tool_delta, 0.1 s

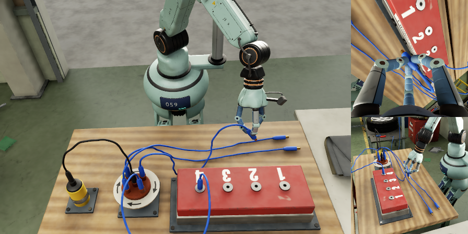R 198 748 692, -2 92 -40, -85 -23 -48, 10, tips 0 -11 144, 13 5 144, -13 5 145. Base. Camera 960, -5 69 72, 100 7 0

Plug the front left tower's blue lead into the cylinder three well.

R520539507484494491490t500504498i480495489m520496489 B500500500
